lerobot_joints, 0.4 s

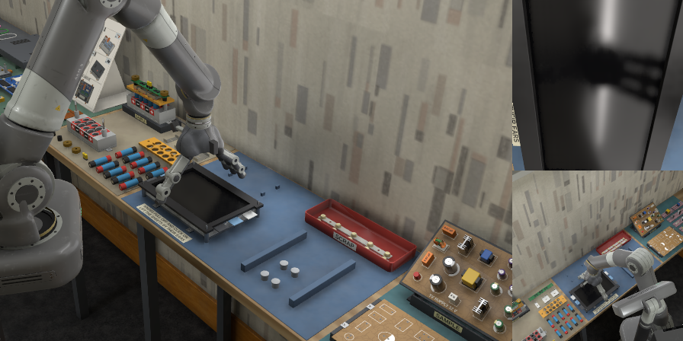R joints -24 25 12 117 -20 46 1, 453 265 58, 0 0 -100, 88 47 0, 152, tips 0 -118 157, 30 115 162, 0 115 162, -30 116 162. Torso joints 695. Base. Camera 222 -1080 899, 23 83 -50, 97 -25 3
{"j1.pos": -23.6, "j2.pos": 24.9, "j3.pos": 12.1, "j4.pos": 116.6, "j5.pos": -19.9, "j6.pos": 45.6, "j7.pos": 0.8, "grip.pos": 100, "thumb_x.pos": 0.0, "thumb_y.pos": -117.8, "thumb_z.pos": 157.1, "index_x.pos": 30.3, "index_y.pos": 115.5, "index_z.pos": 161.8, "middle_x.pos": 0.0, "middle_y.pos": 114.9, "middle_z.pos": 162.1, "ring_x.pos": -30.3, "ring_y.pos": 115.6, "ring_z.pos": 161.7, "t1.pos": 695.4, "forward.pos": 0.0, "left.pos": 0.0, "turn_left.pos": 0.0}

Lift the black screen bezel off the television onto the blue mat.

{"j1.pos": -23.6, "j2.pos": 27.1, "j3.pos": 11.8, "j4.pos": 116.8, "j5.pos": -19.6, "j6.pos": 43.0, "j7.pos": 1.7, "grip.pos": 100, "thumb_x.pos": 0.0, "thumb_y.pos": -115.4, "thumb_z.pos": 159.6, "index_x.pos": 30.3, "index_y.pos": 113.9, "index_z.pos": 162.3, "middle_x.pos": 0.0, "middle_y.pos": 113.4, "middle_z.pos": 163.3, "ring_x.pos": -30.3, "ring_y.pos": 114.1, "ring_z.pos": 162.2, "t1.pos": 695.4, "forward.pos": -0.2, "left.pos": 0.0, "turn_left.pos": 0.0}
